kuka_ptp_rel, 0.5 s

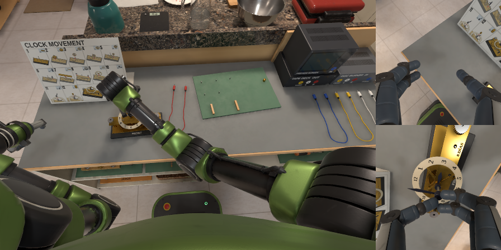R joints -48 33 77 -13 -76 -155, 519 236 125, -6 2 -100, -92 -38 5, 0, tips 0 -9 129, 12 12 132, -12 4 128. L joints 59 3 132 49 -106 91, 388 536 214, 39 38 -84, 70 -71 0, 67, tips 0 43 145, 12 -41 147, -12 -41 147. Torso joints 617. Base. Camera 96 -2 802, 44 -3 -90, -7 -100 0

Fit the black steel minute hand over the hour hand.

R: PTP_REL {A1 0.08, A2 -0.32, A3 -0.58, A4 0.23, A5 0.94, A6 0.40}
L: GRIP(66.5)
